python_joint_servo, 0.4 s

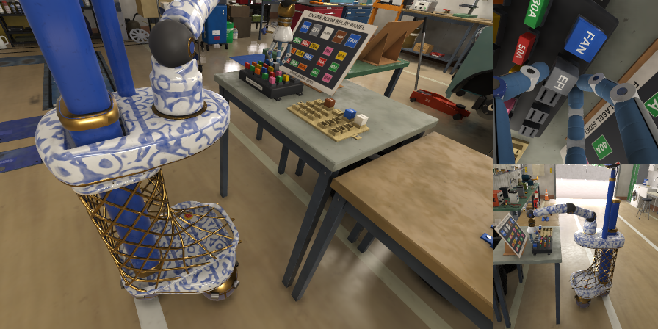R joints -47 63 -54 59 48 78 1, 613 242 932, -1 0 -100, 100 1 -1, 25, tips 0 -41 146, 9 5 147, -9 5 147. Torso joints 533. Base. Camera -129 -655 1254, 44 64 -63, 85 -52 7
arm.servo_j([-0.815, 1.100, -0.946, 1.023, 0.837, 1.366, 0.017])
arm.gripper.move(0.025)
arm.move_thumb(0.000, -0.041, 0.146)
arm.move_index(0.009, 0.005, 0.147)
arm.move_middle(-0.009, 0.005, 0.147)
torso.move(0.533)
base.move(0.000, 0.000, 0.000)

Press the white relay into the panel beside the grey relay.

arm.servo_j([-0.804, 1.050, -0.983, 1.063, 0.827, 1.397, -0.038])
arm.gripper.move(0.026)
arm.move_thumb(0.000, -0.042, 0.146)
arm.move_middle(-0.008, 0.005, 0.147)
torso.move(0.532)
